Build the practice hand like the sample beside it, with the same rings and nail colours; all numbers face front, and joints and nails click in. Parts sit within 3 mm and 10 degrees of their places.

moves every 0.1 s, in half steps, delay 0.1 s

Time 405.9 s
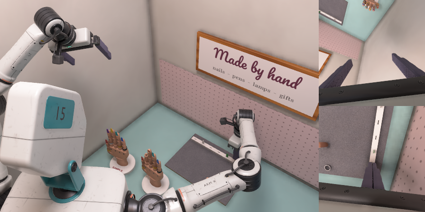C543 R571770447499600500564500577001e556693375 L429640465514582555401515504128e369630395

R442420496e502468488
R421418494498500499500e501478492
R410422490e500484494
R405428486e498480499
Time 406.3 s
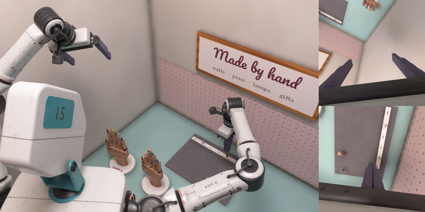C543 R556752447500600500564499577001e556687371 L429640465514582555401515504128e369629395

R401432485499502502500e496474500
R399434484
R399436480
R398438477
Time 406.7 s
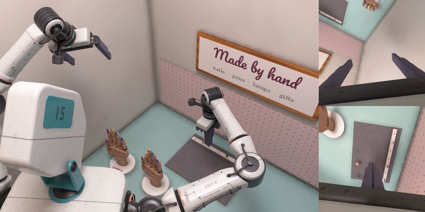C543 R535737443500600501565499576001e556682371 L429640465514582555401515504128e369629396

R396442475497502501500
R395444472
R394444470e476458525
R395446468
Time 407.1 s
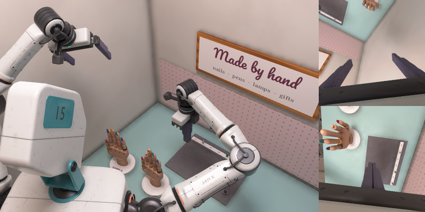C543 R511724437501600500566500575001e552676376 L429640465514582555401515504128e369629395

R394450463
R397456462
R407466464499500502500
R421474467
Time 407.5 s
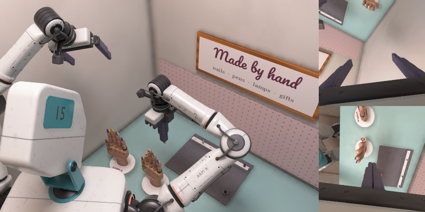C543 R489713430501600500566499575001e545666383 L429640465514582555401515504128e369629395

R443486475e476472513
R465496485
R485500494
hold
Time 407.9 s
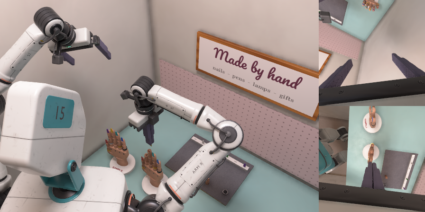C543 R478710425500600500566500575001e540660386 L429640465514582555401515504128e368629395

hold
R500500500
R498500499
R491502495
R486508493
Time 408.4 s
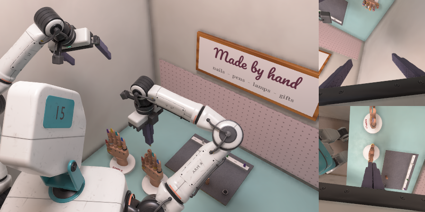C543 R477710425500600500566500575001e540660386 L429640465514582555401515504128e368629396

R489518494500498500500
R494528498
R498524499
R500514500
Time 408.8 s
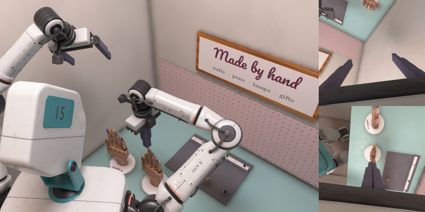C543 R475714424500600500565500576001e539661387 L429640465514582555401515504128e368629396

R501510503
R503510503
R504512501
R500516500
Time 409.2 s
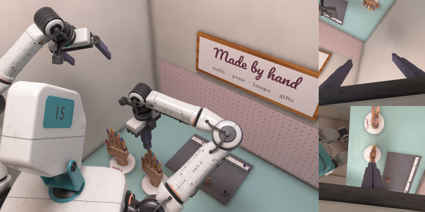C543 R475717424500600500565500576001e540662388 L429640465514582555401515504128e368629396

R500520500
R500522500500502500500
R501514498
R501512498
